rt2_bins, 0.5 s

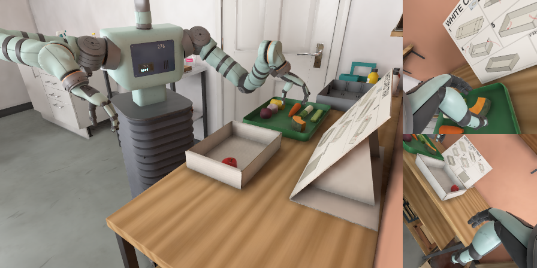R 424 -301 1038, 0 0 -100, 87 50 0, 65, tips 13 0 105, 18 77 106, 4 78 105. L 545 337 990, 0 -1 -100, -60 -80 0, 58, tips 13 -4 105, 18 -74 105, 3 -75 106. Base. Camera 1101 -407 1315, -76 47 -45, 54 84 -4

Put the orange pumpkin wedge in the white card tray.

0 128 129 128 128 128 128 47 128 128 128 128 128 128 128 128 128 121 166 125 128 129 147 70 128 128 128 128 128 128 128 128 128 128 128 128
